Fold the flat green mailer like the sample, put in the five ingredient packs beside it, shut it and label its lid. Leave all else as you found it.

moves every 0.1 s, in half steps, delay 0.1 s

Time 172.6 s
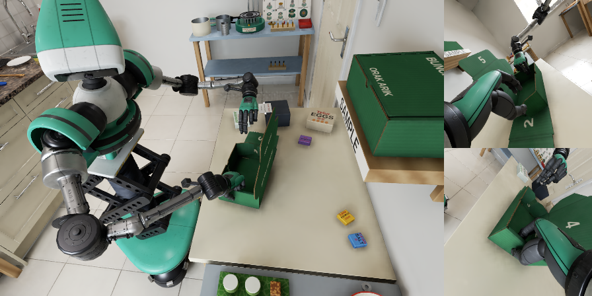C544 R488680381518598500531494595003t515533623i521552625m508552624r490543556l478542551e400627318 L502661448492587451513550586035t515478624i523428625m506428625r490460566l478461559e438647525

hold
L520508483501502494500
L538518469502502488500
L547522460504502485500
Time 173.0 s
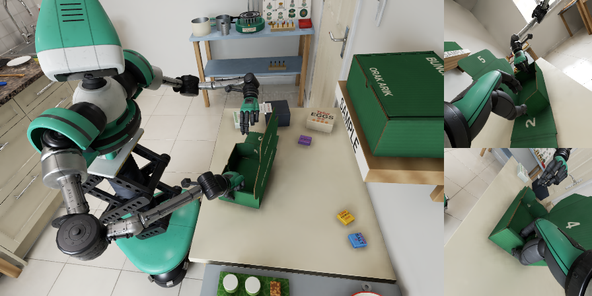C544 R488680381519598500531494595003t515534623i520552625m507552624r490543556l478542551e400627318 L505662446495587451516549586035t515478624i523428625m506428625r490460566l478461559e439647523

L546522462504502485500
L542522464504504483500
L536528467504502483500
L525540471504502483500
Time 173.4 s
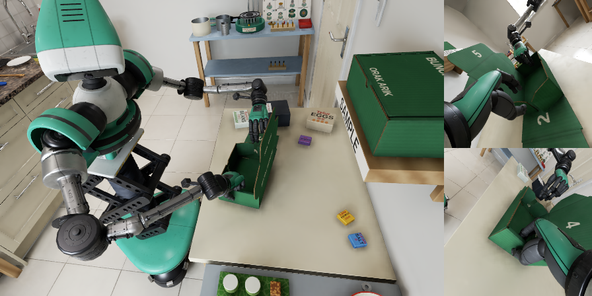C544 R488680381518598500531494595003t515534623i520552625m507552624r490543556l478542551e400627318 L515668437505589454524544587035t515478624i523428625m506428625r490460566l478461559e447646512

L509550477504502481500
L497544476502504484500
L488532469500506486500
L485518462500508486500
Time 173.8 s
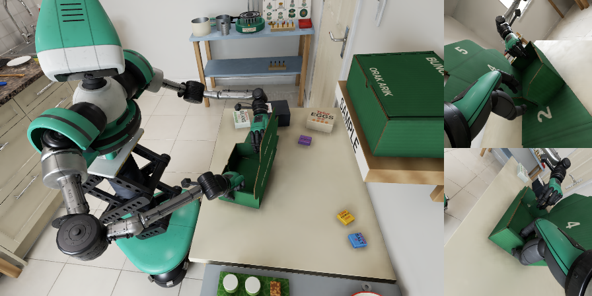C544 R488680381518598500531494595003t515534623i520552625m507552624r490543556l478542551e400627318 L516677431514588455531539586035t515478624i523428625m506428625r490460566l478461559e446649508

L482508456498510484500
L490504453498510484500
L496502452498510482500
L508502453498512480500
